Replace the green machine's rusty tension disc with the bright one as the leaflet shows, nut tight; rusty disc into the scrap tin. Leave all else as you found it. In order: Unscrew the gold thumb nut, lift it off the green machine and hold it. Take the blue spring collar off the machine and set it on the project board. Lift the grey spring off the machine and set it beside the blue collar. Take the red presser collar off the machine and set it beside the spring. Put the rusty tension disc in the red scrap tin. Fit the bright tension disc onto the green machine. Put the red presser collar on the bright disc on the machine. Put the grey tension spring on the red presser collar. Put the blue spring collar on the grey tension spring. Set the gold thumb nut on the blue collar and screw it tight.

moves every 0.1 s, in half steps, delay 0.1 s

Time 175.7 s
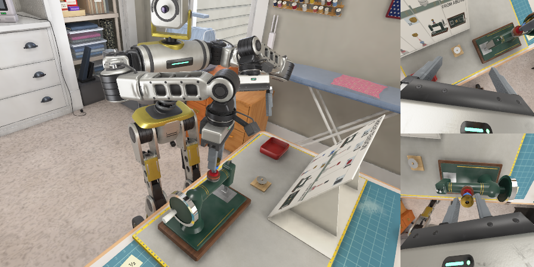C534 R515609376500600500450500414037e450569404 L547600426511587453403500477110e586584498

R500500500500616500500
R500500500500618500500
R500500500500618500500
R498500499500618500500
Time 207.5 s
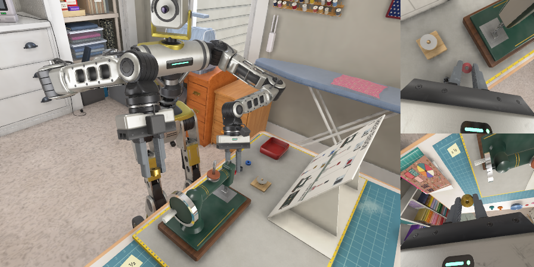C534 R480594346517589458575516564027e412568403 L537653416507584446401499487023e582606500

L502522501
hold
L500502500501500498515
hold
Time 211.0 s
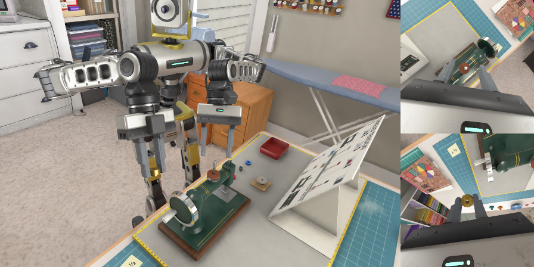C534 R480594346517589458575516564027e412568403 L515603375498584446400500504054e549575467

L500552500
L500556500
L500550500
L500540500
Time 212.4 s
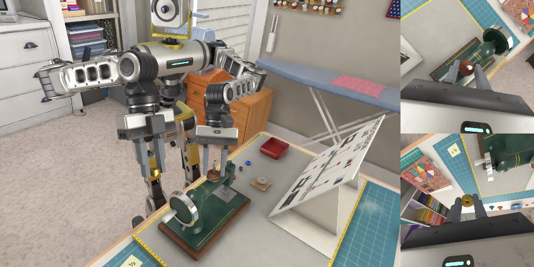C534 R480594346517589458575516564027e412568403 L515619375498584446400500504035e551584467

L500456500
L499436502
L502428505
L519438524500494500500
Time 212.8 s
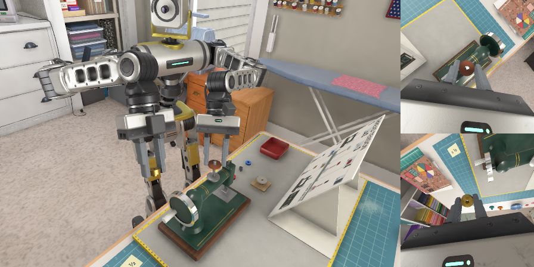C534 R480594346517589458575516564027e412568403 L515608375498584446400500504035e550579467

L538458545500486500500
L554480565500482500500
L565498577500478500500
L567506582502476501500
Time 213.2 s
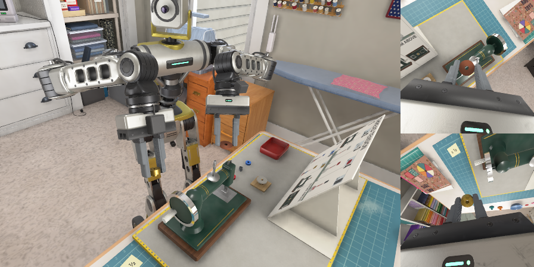C534 R480594346517589458575516564027e412568403 L524600386504583445400500493035e559575472

L567506582502476501500
L567504582502476501500
L569504583502476501500
L568504585502476501500
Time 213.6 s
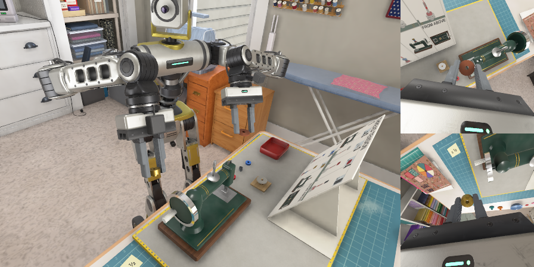C534 R480594346517589458575516564027e412568403 L539601404513583447403500475035e575576484

L566504584502476501500
L566504584502476501500
L566506584503476499500
L566510584503476499500
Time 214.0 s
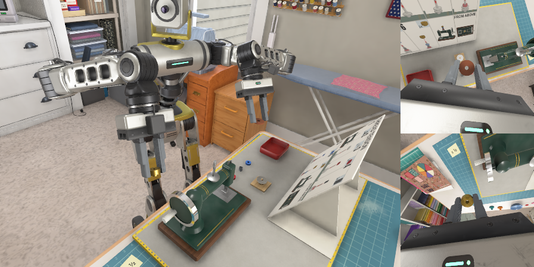C534 R480594346517589458575516564027e412568403 L554601423523584450409500458035e586578499

L567514582502476501500
L565522581500478500500
L563530581500480500500
L561542576502482501500
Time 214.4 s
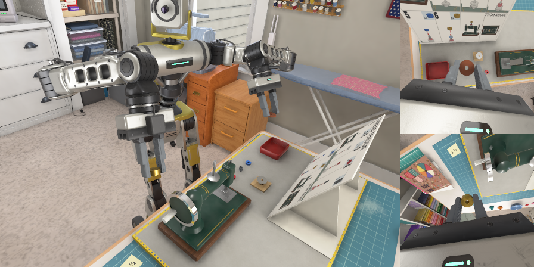C534 R480594346517589458575516564027e412568403 L568605441531583454418500443035e594580517

L554554569502484501500
L546570558500488500500e501520583
L536582548500490500500e496518573
L528590537
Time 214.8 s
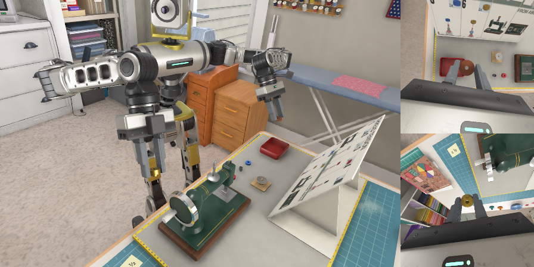C534 R480594346517589458575516564027e412569403 L580619455536584459424500435035e596585537

L523594527
L518596523
L516590522
L511570517
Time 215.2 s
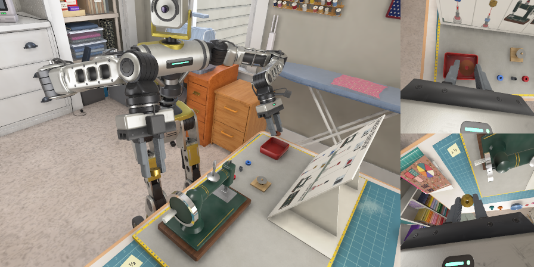C534 R480594346517589458575516564027e412568403 L584639461536584459425500434035e594590548

L507546511
L504522506
hold
hold
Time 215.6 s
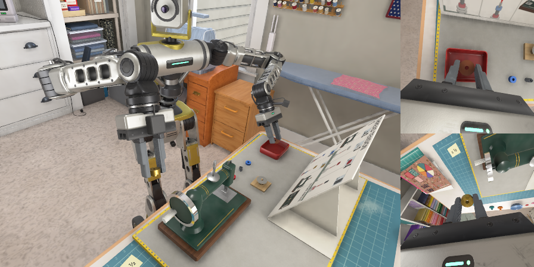C534 R480594346517589458575516564027e412568403 L586648463536584459425500434035e593593552

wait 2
L503510492
L506524487
L503534491
L501538498
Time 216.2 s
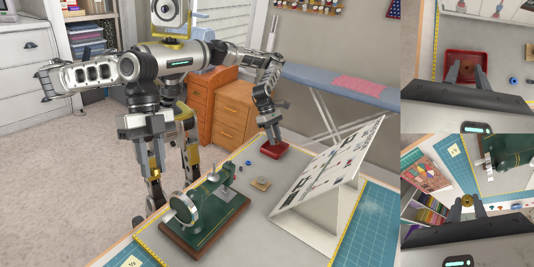C534 R480594346517589458575516564027e412568403 L587650461536584459425500434035e593594550

L499530502
L499520502
L500510500
L500504500500500500512
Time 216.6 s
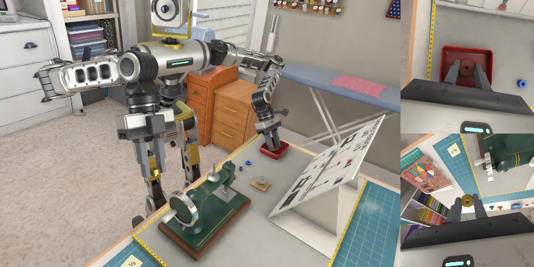C534 R480594346517589458575516564027e412568403 L587657461536584459425500434035e593596550

hold
hold
hold
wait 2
L500478500
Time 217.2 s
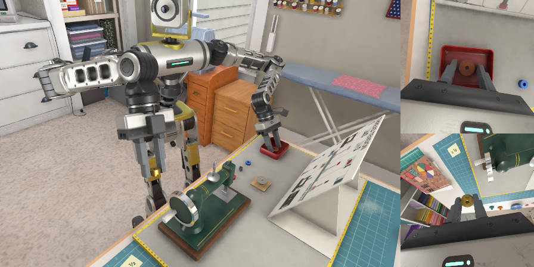C534 R480594346517589458575516564027e412568403 L587657461536584459425500434047e593596549

L499454496500502500500e504478499
L490438480500506500500
L481438457502510501503
L467462430502516501500
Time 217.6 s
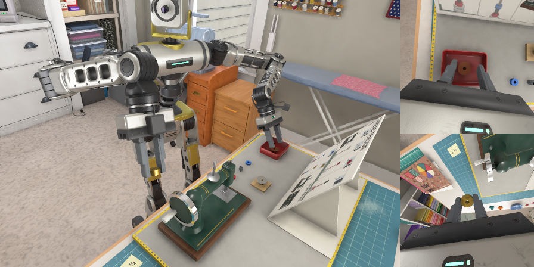C534 R480594346517589458575516564027e412568403 L586649459535584458424500435047e594593549

L459488410502520501500
L453500402502522501500
L451500401502522501500e491508402
L451498401502522501500
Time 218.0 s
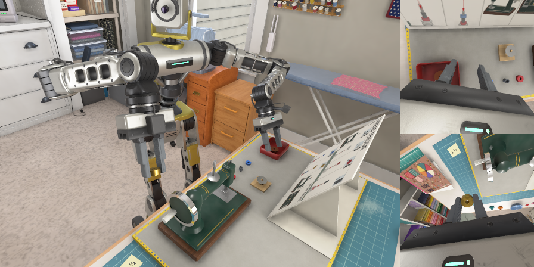C534 R480594346517589458575516564027e412568403 L577644441528585455416500447050e594596530

L453500402502522501504
L455502404501522503500
L456502411499522502500
L469510437500516500500
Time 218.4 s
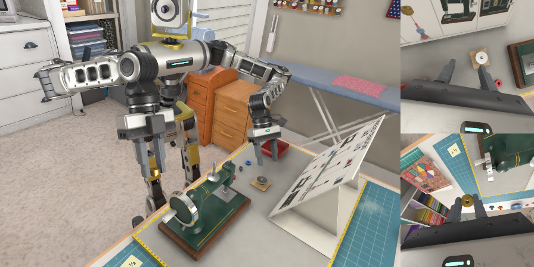C534 R480594346517589458575516564027e412568403 L567644420520586453408500461054e589597509

L483518464500508500500
L494514487
L501506498
hold
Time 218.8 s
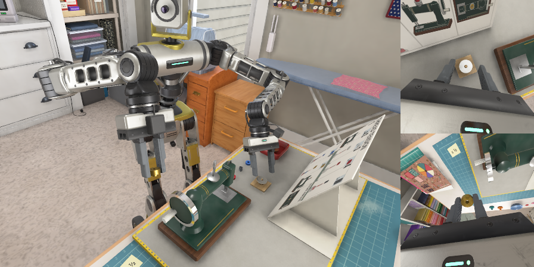C534 R480594346517589458575516564027e412568403 L562647410516586452405500469054e585599501

hold
hold
L501514496
L502528494
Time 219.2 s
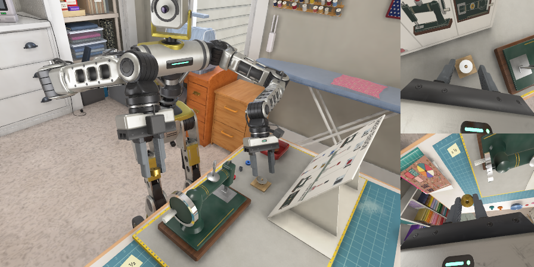C534 R480594346517589458575516564027e412568403 L562647410516586452405500469054e585599501

L501532496
L501528498
L500516500
hold
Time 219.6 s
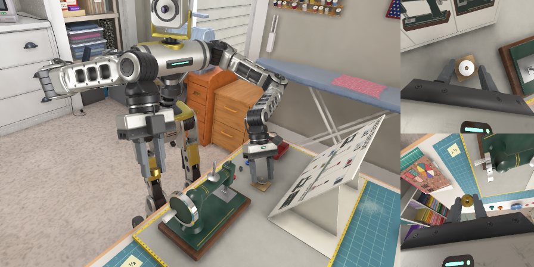C534 R480594346517589458575516564027e412568403 L562654409516586452405500469054e584602501

L500500500
L502500501500500500478
hold
L500500500
hold
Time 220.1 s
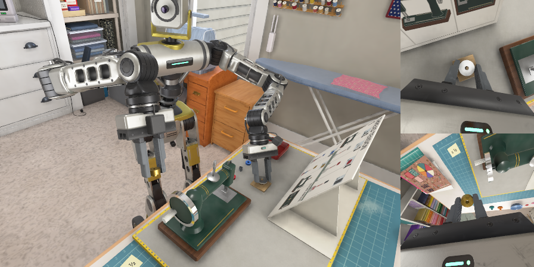C534 R480594346517589458575516564027e412568403 L563654409516586452405500469035e584602501

hold
L500500500500500500496
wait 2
L500484500
L500464500
L498438499500504500500
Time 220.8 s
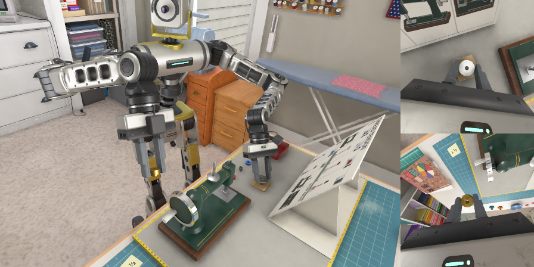C534 R480594346517589458575516564027e412568403 L563652409516586452405500469035e584602501

L493418496500510500500
L488404492500518500500e508450494
L484400490500522500500
L482398490500524500500
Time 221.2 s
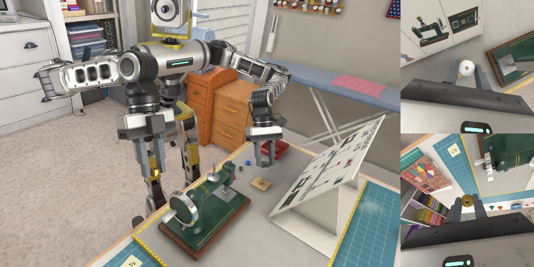C534 R480594346517589458575516564027e412568403 L561633408511586450402500478035e586594500

L479400487502524501500
L470404477500522500500
L456412468500520500500
L441430457500516500500
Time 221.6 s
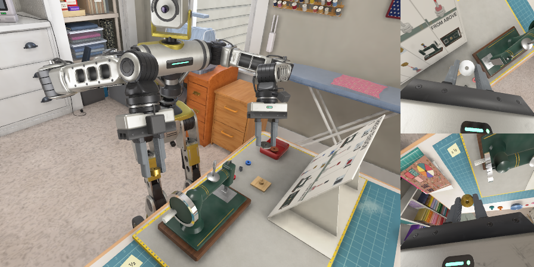C534 R480594346517589458575516564027e412568403 L555611404502586449400500496035e585583496

L429450448500512500500
L421470441500508500500
L418486438
L416498437
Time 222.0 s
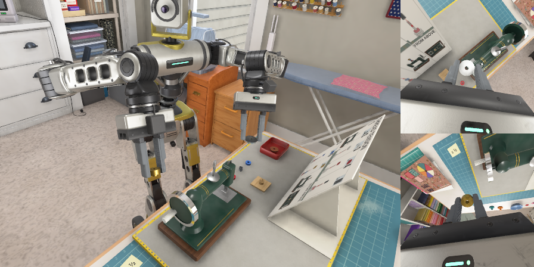C534 R480594346517589458575516564027e412568403 L539602392498587450400500504035e574576483

L418502438
L421504441
L428506446
L450512462
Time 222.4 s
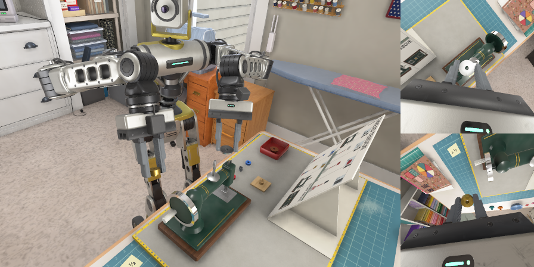C534 R480594346517589458575516564027e412568403 L520602379498587450400500504035e556573470

L474516478
L492514491
hold
hold
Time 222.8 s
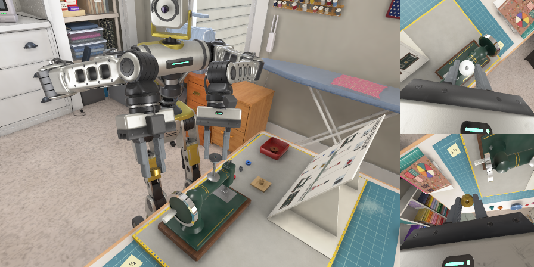C534 R481594346517589458575516564027e412568403 L515605375498586450400500504035e547573466

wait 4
L500506500
L500516500
L502528501
L502536501
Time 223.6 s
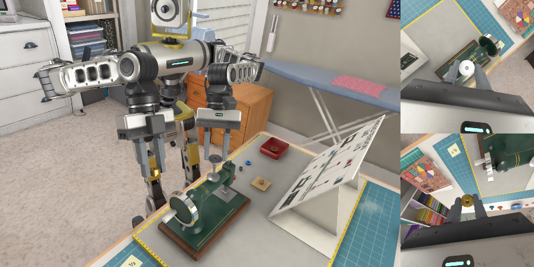C534 R480594346517589458575516564027e412568403 L515607375498586449400500504035e548575466

L500542500
L498544499
L500538500
L500526500
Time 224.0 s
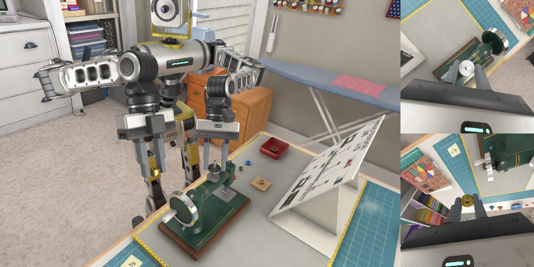C534 R480594346517589458575516564027e412568403 L515615375498586450400500504035e549579466

L500514500
L500504500500500500515
hold
hold
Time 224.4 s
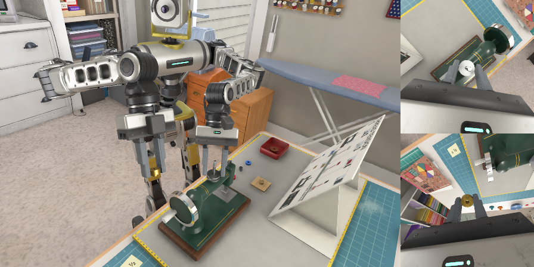C534 R480594346517589458575516564027e412568403 L515619375498586449400500504050e549581466

hold
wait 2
L500482500
L500462500
L499444502
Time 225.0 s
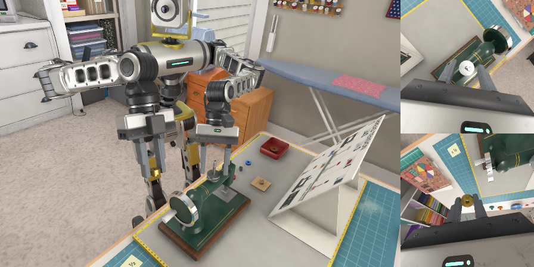C534 R480594346517589458575516564027e412568403 L515616375498586449400500504050e549580466

L502434505
L512440525500498500500
L527456550500494500496
L541480573502490501500
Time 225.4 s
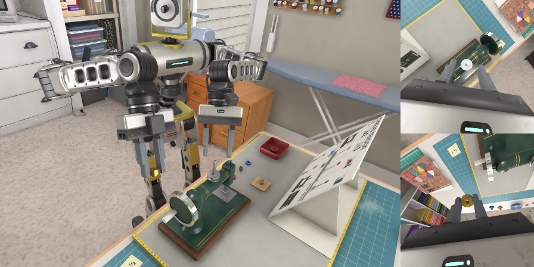C534 R480594346517589458575516564027e412568403 L517604379499586449400500502049e550574467

L548500588502488501500
L551516593502486501500
L551526593502486501496
L545546585504490501500
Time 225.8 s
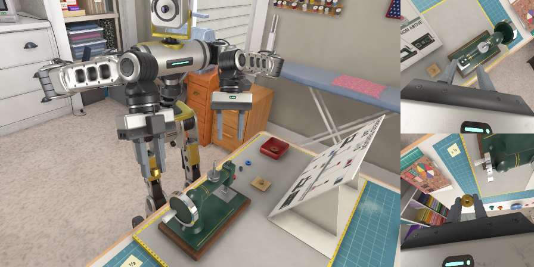C534 R480594346517589458575516564027e412568403 L528604398503586450400500493042e568574478

L539566572504492501500
L530586555502494501500
L521598539503496499500
L512604525
